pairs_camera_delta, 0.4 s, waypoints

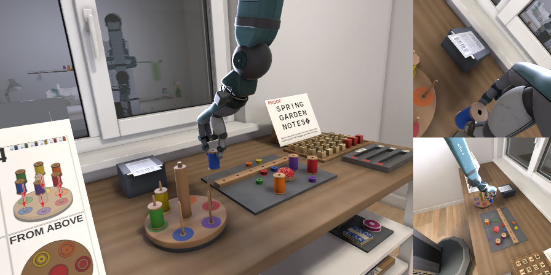R 17 35 599, 8 96 26, -68 -14 72, 13, tips 15 28 124, 15 67 125, 7 44 64. Base. Camera 323, -9 -96 -26

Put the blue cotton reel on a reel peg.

position x=-26 y=-7 z=-97 rotation rx=-1.2 ry=-8.2 rz=-2.3 grip=-13 thumb thumb_x=+1 thumb_y=+11 thumb_z=-3 index index_x=+1 index_y=-11 index_z=-3 middle middle_x=+0 middle_y=+1 middle_z=-1 | base forward=+0 left=+0 turn_left=+0.0
